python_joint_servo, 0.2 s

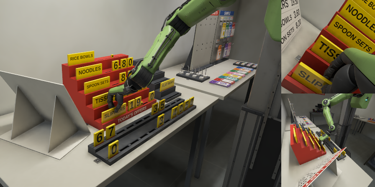R joints -43 55 93 -61 121, 180 -589 77, 0 -13 -99, 7 -99 13, 3, tips 14 38 124, 23 56 125, 6 56 125, -10 43 56. Torso joints 859. Base. Camera 821 100 526, -71 -60 -36, -66 74 7
arm.servo_j([-0.758, 0.959, 1.617, -1.067, 2.118])
arm.gripper.move(0.003)
arm.move_thumb(0.014, 0.038, 0.124)
arm.move_index(0.023, 0.056, 0.125)
arm.move_middle(0.006, 0.056, 0.125)
arm.move_ring(-0.010, 0.043, 0.056)
torso.move(0.859)
base.move(0.000, 0.000, 0.000)

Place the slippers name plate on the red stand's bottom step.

arm.servo_j([-0.747, 0.952, 1.609, -1.065, 2.106])
arm.gripper.move(0.000)
arm.move_thumb(0.017, 0.052, 0.119)
arm.move_index(0.022, 0.049, 0.123)
arm.move_middle(0.005, 0.048, 0.121)
